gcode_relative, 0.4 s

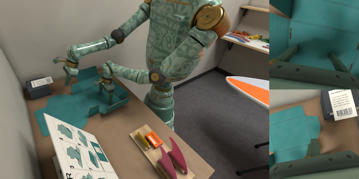R 648 -125 876, 40 9 -91, 24 -97 1, 0. L 441 -19 796, 18 4 -98, 24 -97 0, 110. Base. Camera 585 665 1422, -36 -69 -62, -91 40 8

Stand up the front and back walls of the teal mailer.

T1 G91 G1 X-4.7 Y5.0 Z-35.1 A0.0 B0.0 C2.6 S0.0
T2 G91 G1 X0.0 Y0.0 Z0.0 A0.0 B0.0 C0.0 S110.0
